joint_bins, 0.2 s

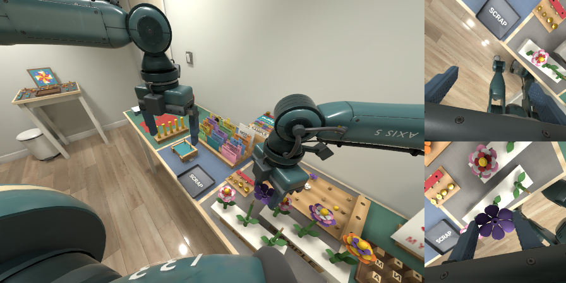R joints 105 22 -94 115 -77 86 -35, 343 -28 232, 0 -1 -100, -80 -60 1, 52. L joints -29 130 51 119 127 -85 54, 353 222 341, 0 0 -100, 0 -100 0, 110. Torso joints 430. Base. Camera 110 30 550, 74 27 -62, 34 -94 0

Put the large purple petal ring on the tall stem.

128 127 128 127 128 128 128 120 128 128 128 128 128 128 128 255 128 128 128 128
